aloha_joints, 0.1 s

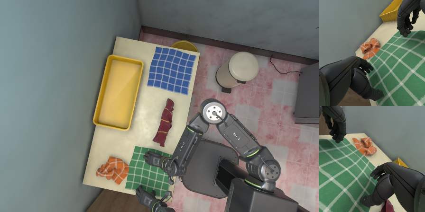R joints 98 38 -110 120 48 -68 89, 500 -79 40, 3 1 -100, 99 11 3, 56, tips 13 5 104, 18 73 105, 4 74 105, -10 75 103, -22 73 92. L joints 107 34 -119 122 50 -67 99, 493 82 40, 3 0 -100, -100 4 -3, 56, tips 13 -5 104, 18 -73 105, 3 -74 105, -11 -74 102, -23 -76 92. Torso joints 587. Base. Camera 525 -288 995, 2 -7 -100, -97 -26 0
[1.867, 0.595, -2.080, 2.127, 0.866, -1.162, 1.732, 0.69, 0.013, -0.005, 0.104, 0.018, -0.073, 0.105, 0.003, -0.074, 0.105, -0.011, -0.074, 0.102, -0.023, -0.076, 0.092, 1.715, 0.661, -1.913, 2.101, 0.831, -1.191, 1.551, 0.70, 0.013, 0.005, 0.104, 0.018, 0.073, 0.105, 0.004, 0.074, 0.105, -0.010, 0.075, 0.103, -0.022, 0.073, 0.092, 0.587, 0.000, 0.000, 0.000]

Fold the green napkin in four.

[1.822, 0.577, -2.102, 2.108, 0.803, -1.161, 1.782, 0.69, 0.013, -0.005, 0.104, 0.018, -0.073, 0.105, 0.003, -0.074, 0.105, -0.011, -0.074, 0.102, -0.023, -0.076, 0.091, 1.685, 0.638, -1.946, 2.084, 0.771, -1.192, 1.603, 0.70, 0.013, 0.004, 0.104, 0.018, 0.074, 0.105, 0.004, 0.073, 0.105, -0.011, 0.075, 0.103, -0.023, 0.076, 0.091, 0.587, 0.000, 0.000, 0.000]
